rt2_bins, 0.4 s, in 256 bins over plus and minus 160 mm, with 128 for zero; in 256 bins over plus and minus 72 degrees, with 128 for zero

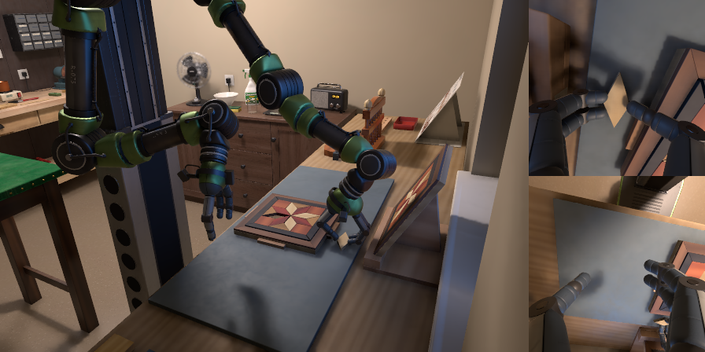R 319 -196 143, -1 0 -100, -27 96 0, 75, tips 0 -46 145, 12 46 147, -12 46 147. L 549 31 18, 0 0 -100, -99 -15 0, 23, tips 0 21 130, 12 -20 131, -12 -20 131. Base. Camera 785 -806 581, -45 80 -39, 88 47 -5

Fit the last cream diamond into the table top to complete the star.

0 128 128 128 128 128 128 104 128 128 128 128 128 128 128 128 128 128 128 128 128 128 128 242 128 127 127 128 128 127 128 127 127 128 128 128
